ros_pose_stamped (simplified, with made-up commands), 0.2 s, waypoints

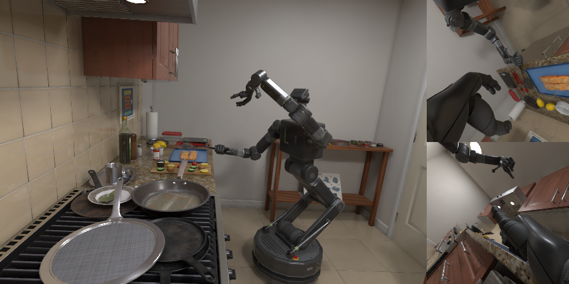R 513 -251 899, 46 79 -41, 11 41 91, 0, tips 65 95 80, 23 46 56, 5 41 54, -12 39 50, -28 40 55. L 548 1 1324, 66 -63 -40, 74 46 49, 66, tips 15 -6 124, 24 -88 125, 6 -87 126, -10 -40 66, -22 -39 60. Base. Camera 1263 1450 1417, -36 -90 -22, -93 36 6
right_pose: {position: {x: 0.5132, y: -0.2512, z: 0.8993}, orientation: {x: 0.172, y: 0.822, z: 0.515, w: 0.171}}
right_gripper: {position: 0.0000}
right_thumb: {thumb_x: 0.0651, thumb_y: 0.0952, thumb_z: 0.0798}
right_index: {index_x: 0.0226, index_y: 0.0465, index_z: 0.0564}
right_middle: {middle_x: 0.0048, middle_y: 0.0411, middle_z: 0.0540}
right_ring: {ring_x: -0.0118, ring_y: 0.0389, ring_z: 0.0500}
right_little: {little_x: -0.0280, little_y: 0.0399, little_z: 0.0552}
left_pose: {position: {x: 0.5483, y: 0.0005, z: 1.3243}, orientation: {x: 0.516, y: 0.660, z: -0.054, w: 0.544}}
left_gripper: {position: 0.0661}
left_thumb: {thumb_x: 0.0154, thumb_y: -0.0063, thumb_z: 0.1240}
left_index: {index_x: 0.0239, index_y: -0.0875, index_z: 0.1253}
left_middle: {middle_x: 0.0063, middle_y: -0.0874, middle_z: 0.1255}
left_ring: {ring_x: -0.0099, ring_y: -0.0399, ring_z: 0.0659}
left_little: {little_x: -0.0216, little_y: -0.0389, little_z: 0.0597}
base: {forward: 0.0000, left: 0.0000, turn_left: 0.000}

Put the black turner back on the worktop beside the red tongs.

right_pose: {position: {x: 0.5148, y: -0.2513, z: 0.8789}, orientation: {x: 0.166, y: 0.824, z: 0.511, w: 0.179}}
right_thumb: {thumb_x: 0.0649, thumb_y: 0.0954, thumb_z: 0.0799}
right_index: {index_x: 0.0226, index_y: 0.0485, index_z: 0.0554}
right_middle: {middle_x: 0.0048, middle_y: 0.0452, middle_z: 0.0523}
right_ring: {ring_x: -0.0119, ring_y: 0.0410, ring_z: 0.0475}
right_little: {little_x: -0.0282, little_y: 0.0411, little_z: 0.0536}
left_pose: {position: {x: 0.5476, y: 0.0004, z: 1.3247}, orientation: {x: 0.516, y: 0.659, z: -0.054, w: 0.544}}
left_gripper: {position: 0.0667}
left_middle: {middle_x: 0.0063, middle_y: -0.0876, middle_z: 0.1256}
left_little: {little_x: -0.0214, little_y: -0.0389, little_z: 0.0597}
base: {forward: 0.0000, left: 0.0002, turn_left: 0.000}
